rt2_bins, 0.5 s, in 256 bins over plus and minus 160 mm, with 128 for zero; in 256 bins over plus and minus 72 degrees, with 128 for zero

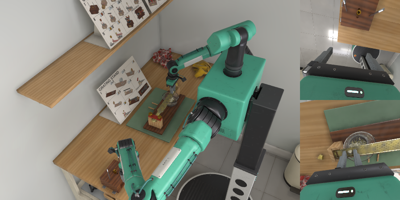R 518 -326 113, 0 0 -100, -6 100 0, 22. L 379 405 201, -1 0 -100, 1 -100 0, 110. Base. Camera -179 1010 1483, 40 -60 -69, -86 -51 -6

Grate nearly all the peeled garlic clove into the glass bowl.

0 128 127 128 128 128 128 229 128 128 128 128 128 128 0 128 128 128
